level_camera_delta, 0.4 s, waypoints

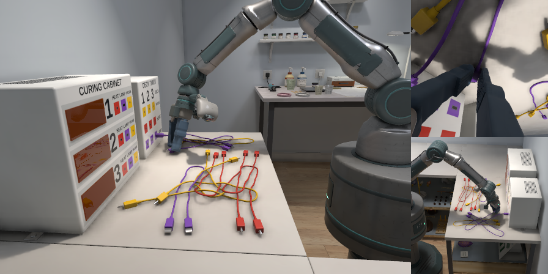R -110 292 829, -25 92 -30, 57 -11 -82, 12. Base. Camera 314, -1 30 96, 100 3 0

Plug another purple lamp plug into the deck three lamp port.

R500481499500500500489 B500500500
